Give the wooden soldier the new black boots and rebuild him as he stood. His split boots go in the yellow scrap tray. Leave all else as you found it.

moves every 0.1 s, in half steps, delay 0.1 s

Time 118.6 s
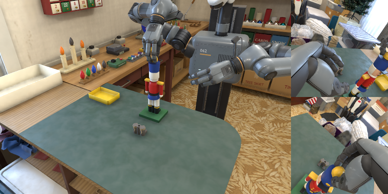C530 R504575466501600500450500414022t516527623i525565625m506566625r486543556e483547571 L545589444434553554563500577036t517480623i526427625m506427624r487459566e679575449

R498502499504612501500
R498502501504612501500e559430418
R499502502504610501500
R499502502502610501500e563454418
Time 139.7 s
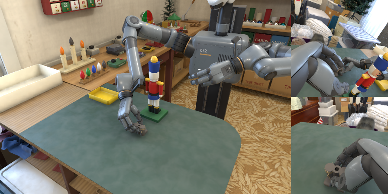C530 R486640431555579472454500411018t517528623i525564625m506561625r487540567e476561546 L545589444434553554563500577036t517480623i526427625m506427624r487459566e679575449

Rt500499500i500495500m500499500
Rt500501500i500499500m500498499
Rt500506498i500499499m500497498r500500499
Rt501512497i500498498m500495497r500500497
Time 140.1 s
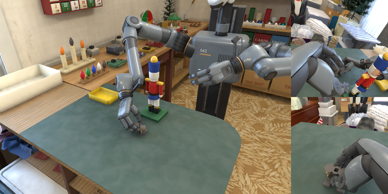C530 R486640431555579471454500411016t517527624i525560625m506559625r487540567e476561546 L545589444434553554563500577036t517480623i526427625m506427624r487459566e679575449

Rt501513497i500496499m500494498
Ri500495499r500500497
R500498500r500500497
R500484500t501510497m500494497r500500497
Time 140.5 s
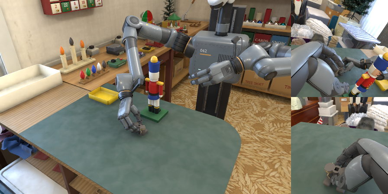C530 R486640431555579471454500411013t517530623i525561625m506558625r487540564e476561546 L545589444434553554563500577036t517480623i526427625m506427624r487459566e679575449

R500466500r500500497
R498446501e502488523
R492430506500502500500r500501497e502486532
R479430517500504500500
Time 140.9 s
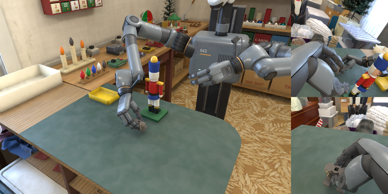C530 R486634431555579471453500412013t517530623i525561625m506558625r487540560e475560549 L545589444434553554563500577036t517480623i526427625m506427624r487459566e679575449

R459440530500506500500
R439456544500508500500r500501498
R423468554500510500500
R418474559500512500500
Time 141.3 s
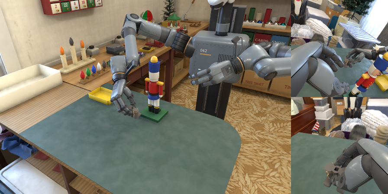C530 R477620437553579469449500414013t517530623i525561625m506558624r487542558e475560560 L545589444434553554563500577036t517480623i526427625m506427624r487459566e679575449

R419476557500512500500
R426480553500510500500
R434480546500510500500
R451484535502508501500
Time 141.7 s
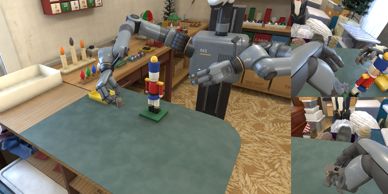C530 R460615450550579464442500419013t517530623i525561625m506558624r487542556e476563572 L545589445434553554563500577036t517480623i526427625m506427624r487459566e679575449

R467490524502504501500
R482496512 L502500499
hold
hold
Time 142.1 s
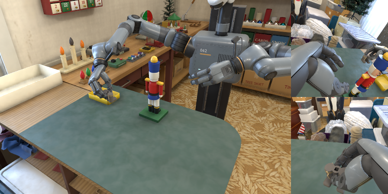C530 R451613455549579462439500421013t517530623i525561625m506558624r487542556e477564576 L545589444434553554563500577036t517480623i526427625m506427624r487459566e679575449

hold
R497502510500506500500
R494504521500512500500 L499500502
R493508533500520500500
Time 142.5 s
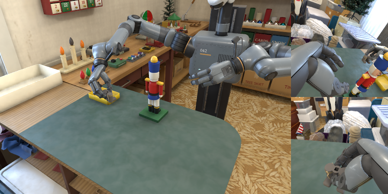C530 R451613456547579461437500423013t517530623i525561625m506558624r487542556e477565577 L545589444434553554563500578036t517480623i526427625m506427624r487459566e679575449

R491512541500526500500 L499498502
R490514547500528500500
R488516553500532500500e523526560
R487516555500534500500
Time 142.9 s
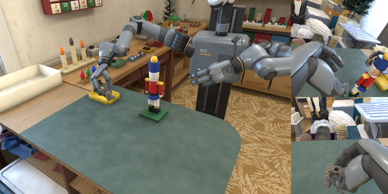C530 R448616466538579453422500437013t517530623i525561625m506558624r487542556e480568587 L545589444434553554563500577036t517480623i526427625m506427624r487459566e679575449

R490514553498532499500
R487516555500532500500
R488516553501534498500
R488516551501534498500
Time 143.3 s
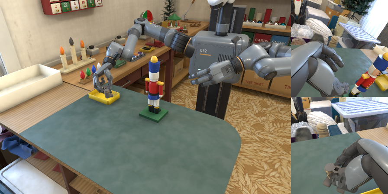C530 R445619478525579444409500459013t517530623i525561625m506558624r487542556e486573599 L545589445434553554563500577036t517480623i526427625m506427624r487459566e679575449

R488516553500534500500
R488516553500532500500e527520532
R486516552500532500500e524514525
R487514548500530500500e523496521
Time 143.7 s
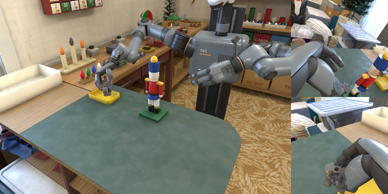C530 R441623491508579439401500487013t517530623i525561625m506558624r487542556e494577608 L545589445434553554563500577036t517480623i526427625m506427624r487459566e679575449

R489512541500526500500e519488515
R494510529500520500500e512488507
R495506519500512500500
R497504512502506499500
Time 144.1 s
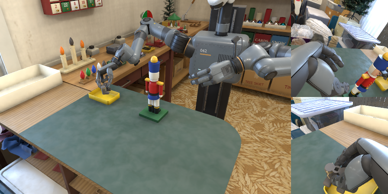C530 R439626497499579438400500502013t517530623i525561625m506558624r487542556e497575611 L545589445434553554563500577036t517480623i526427625m506427624r487459566e679575449

hold
R500500500500500500500t500510497i500494498m500495498r500501500
hold
hold
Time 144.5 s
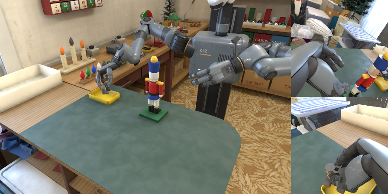C530 R438626498498579439400500503013t517529623i525561624m506558625r486543556e497574611 L545589444434553554563500577036t517480623i526427625m506427624r487459566e679575449

R495504511
R488510522
R481516532e516492510
R478520536e516484510
